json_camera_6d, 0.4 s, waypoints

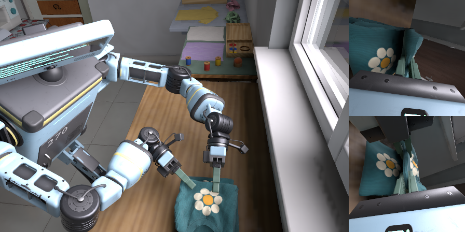R 54 217 847, 70 65 -30, -13 -30 -94, 9. L 127 224 828, -10 95 -30, -14 -31 -94, 10. Base. Camera 798, -6 -78 -63
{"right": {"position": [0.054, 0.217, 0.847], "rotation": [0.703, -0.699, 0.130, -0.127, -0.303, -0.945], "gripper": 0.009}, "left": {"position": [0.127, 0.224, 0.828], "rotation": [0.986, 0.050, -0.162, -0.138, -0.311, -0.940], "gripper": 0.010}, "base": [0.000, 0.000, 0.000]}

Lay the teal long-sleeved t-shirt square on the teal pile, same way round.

{"right": {"position": [0.053, 0.216, 0.852], "rotation": [0.705, -0.697, 0.132, -0.126, -0.306, -0.944], "gripper": 0.006}, "left": {"position": [0.129, 0.222, 0.830], "rotation": [0.986, 0.046, -0.161, -0.139, -0.314, -0.939], "gripper": 0.006}, "base": [0.000, 0.000, 0.000]}
